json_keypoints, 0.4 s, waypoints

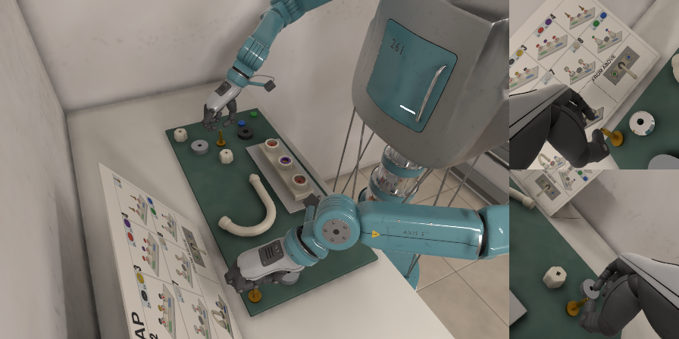R 490 -245 867, 8 2 -100, 98 17 8, 10, tips 17 28 106, 18 62 107, 6 44 74. L 602 219 867, 8 -2 -100, -97 22 -8, 10, tips 17 -29 106, 18 -65 108, 6 -44 74. Base. Camera 754 497 1480, -33 -64 -70, -90 43 3
{"right": {"points": [480.2, -247.0, 986.2, 475.3, -247.2, 865.4, 504.4, -242.2, 867.8], "thumb": [17.0, 28.4, 106.2], "index": [17.9, 62.5, 107.1], "middle": [6.4, 43.5, 73.6]}, "left": {"points": [591.9, 220.9, 986.8, 587.3, 222.0, 866.0, 616.2, 215.5, 868.4], "thumb": [17.2, -29.4, 106.2], "index": [17.8, -64.7, 108.0], "middle": [6.4, -43.5, 73.9]}, "base": [0.0, 0.0, 0.000]}

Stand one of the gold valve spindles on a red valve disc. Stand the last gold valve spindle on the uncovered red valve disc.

{"right": {"points": [478.9, -246.3, 978.5, 474.4, -246.9, 857.7, 503.2, -242.0, 860.2], "thumb": [18.0, 29.7, 106.3], "index": [17.7, 64.0, 107.0], "middle": [6.3, 43.7, 74.1]}, "left": {"points": [591.7, 219.8, 979.1, 587.2, 220.8, 858.3, 616.0, 214.6, 860.8], "thumb": [17.3, -28.9, 106.7], "index": [17.8, -64.7, 107.2], "middle": [6.4, -43.6, 74.0]}}
